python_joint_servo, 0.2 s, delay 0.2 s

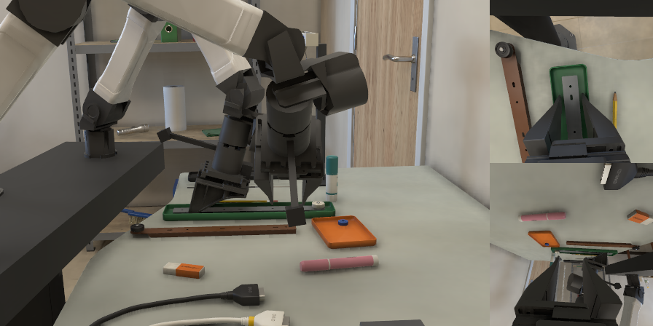R joints 19 40 76 49 46 -68, 484 -63 125, -5 71 -70, -100 -6 1, 42. L joints 16 33 116 46 84 22, 283 198 19, -27 -3 -96, -12 99 0, 37. Camera 528 -862 382, -13 96 -25, 99 13 -2
right.servo_j([0.328, 0.701, 1.328, 0.860, 0.809, -1.193])
right.gripper.move(0.042)
left.servo_j([0.287, 0.575, 2.022, 0.797, 1.464, 0.392])
left.gripper.move(0.037)

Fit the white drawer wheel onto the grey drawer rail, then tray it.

right.gripper.move(0.041)
left.servo_j([0.287, 0.556, 2.017, 0.826, 1.465, 0.392])
